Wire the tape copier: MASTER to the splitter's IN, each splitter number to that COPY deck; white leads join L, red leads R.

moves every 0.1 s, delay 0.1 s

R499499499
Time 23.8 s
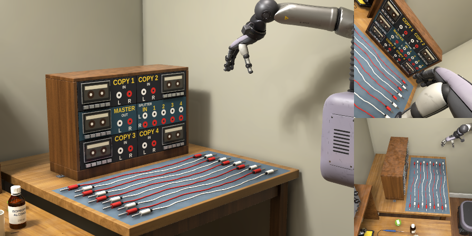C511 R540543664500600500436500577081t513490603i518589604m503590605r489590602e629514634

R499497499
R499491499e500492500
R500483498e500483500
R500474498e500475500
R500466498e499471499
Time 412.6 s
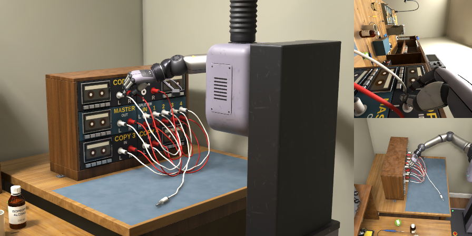C511 R450567693434571523434459437000t517531605i519544605m505538553r492536547e564537681

R503498497t496489500i495513501m500500506r500499506
R509491494t496489500i497513501m500500505r500500505
R517486489500498500500t497492500i497507500m500500504r500500503
R528487477502491500500t499498500
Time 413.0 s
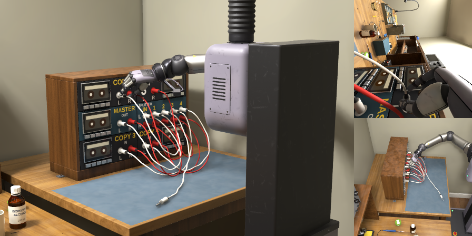C511 R452566692434571524434459437013t513521604i514558606m505537560r492534554e566537680

R535496465505482501500i499500500
R537512454507472502500i500499500
R535526447509466503500
R532535444509461503500
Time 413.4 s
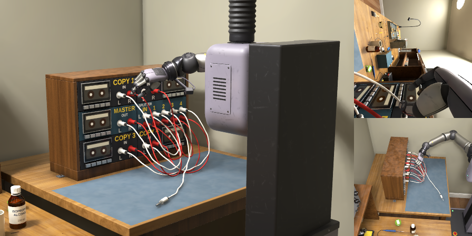C511 R462566681430570514448462424014t512520604i512558605m505536562r492534556e574537679

R530539443509460504500
R528540444509459504500
R526540446509459504500
R523539448510459503500
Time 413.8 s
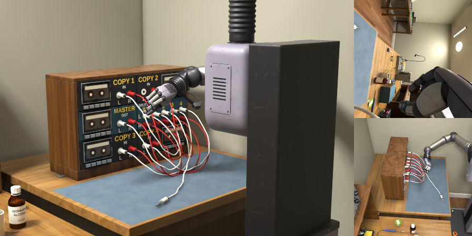C511 R472578663426566490487470405014t512520604i512558605m505536562r492534556e577543678

R521539450510459503500
R518539452510460503500
R517540455510460503500
R514540457510460503500e463516501
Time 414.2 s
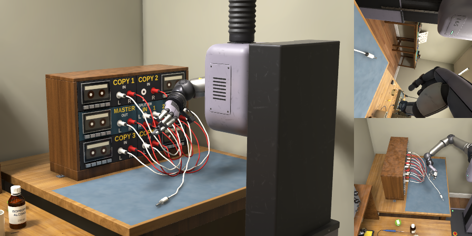C511 R479591647434566465530481407014t512520604i512558605m505536562r492534556e571547679

R513540458510459503500e459517499
R510539459510459503500
R509541459510460503500
R507544461510463503500
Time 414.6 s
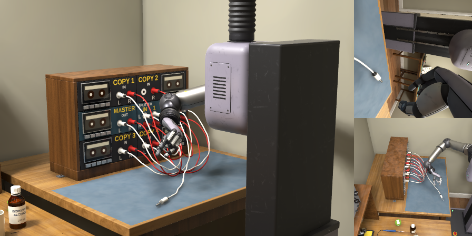C511 R483603633451569446569492428014t512520604i512558605m505536562r492534556e558552679

R505548463508468502500
R502545471506478502500
R499538479
R499525488
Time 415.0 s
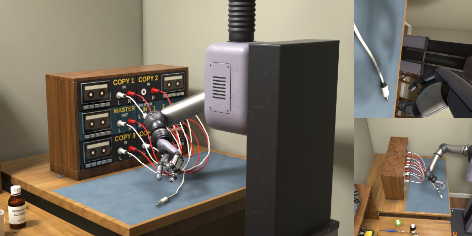C511 R485618622469573439589499454014t512520604i512558605m505536562r492534556e544557676

hold
R500505498
hold
hold
